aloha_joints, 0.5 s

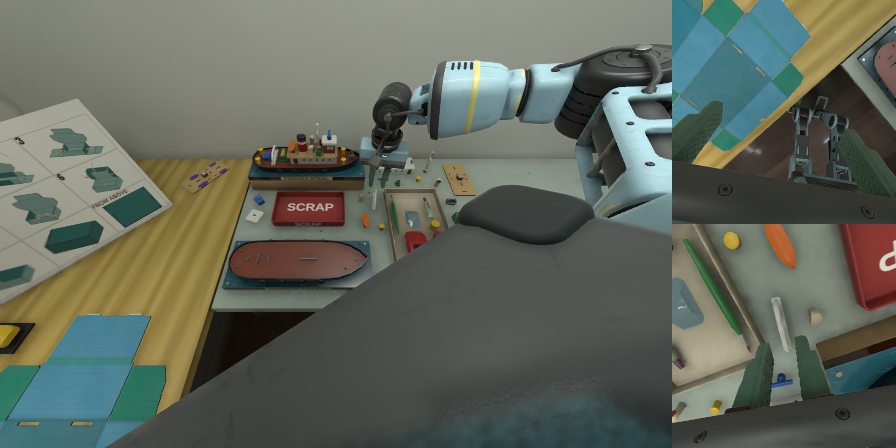R joints 124 63 -113 101 -89 74 -101, 492 -380 79, 0 0 -100, 67 74 0, 22. L joints 12 137 35 107 137 -89 37, 399 297 402, 0 0 -100, 0 -100 0, 110. Torso joints 420. Base. Head -32 54. Camera 168 -39 517, 49 -31 -81, -54 -84 0
[0.210, 2.385, 0.618, 1.874, 2.397, -1.549, 0.651, 1.00, 2.168, 1.092, -1.973, 1.757, -1.550, 1.298, -1.758, 0.20, 0.420, 0.000, 0.000, 0.000, -0.566, 0.950]

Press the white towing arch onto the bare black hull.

[0.211, 2.384, 0.618, 1.874, 2.397, -1.549, 0.651, 1.00, 2.034, 1.061, -1.994, 1.702, -1.618, 1.167, -1.757, 0.20, 0.420, 0.000, 0.000, 0.000, -0.565, 0.950]
